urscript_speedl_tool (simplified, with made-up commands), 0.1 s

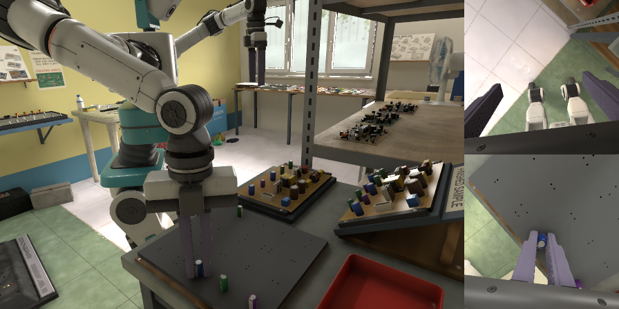R -66 326 373, -1 100 -1, 99 1 10, 14. L 90 99 1109, 0 100 0, 16 0 -99, 128. Base. Camera 1217, -1 34 94, 100 4 0

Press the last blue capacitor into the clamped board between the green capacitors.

right: speedl(in_tool([0.000, -0.001, -0.055, 0.00, 0.00, 0.00]), a=5)
right: rq_move(255)
left: speedl(in_tool([0.000, 0.000, 0.000, 0.00, 0.00, 0.00]), a=5)
left: rq_move(0)
set_base([0.000, 0.000, 0.00])
